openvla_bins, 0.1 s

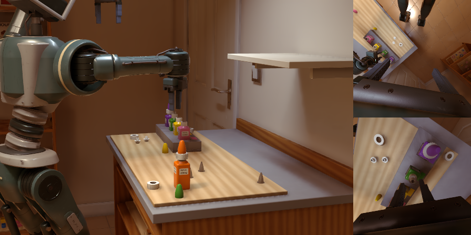R -6 -44 1959, -1 98 19, 57 -15 81, 36. L -279 -398 1949, 0 98 18, -77 -12 63, 110. Base. Camera 1320, 0 -98 -18

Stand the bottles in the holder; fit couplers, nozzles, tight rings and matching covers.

136 131 111 128 128 128 83 128 128 128 128 128 128 255 128 128 128
